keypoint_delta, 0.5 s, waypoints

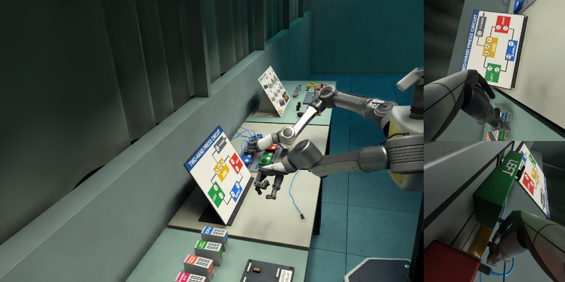R 134 844 1817, -73 31 61, -64 0 -77, 0, tips 18 38 123, 19 61 124, 7 49 67, -11 47 60. L 129 723 1128, -44 83 -33, 65 4 -76, 12, tips 16 -31 123, 18 -71 124, 7 -47 80, -11 -43 71. Base. Camera 899, -3 40 92, 100 8 0

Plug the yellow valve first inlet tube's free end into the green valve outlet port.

R515484488504499505497499496t499496499i499507500m500498510r500498507 L532510621538522524540523513t500500500i500500500m500500500r500500500 B500500500
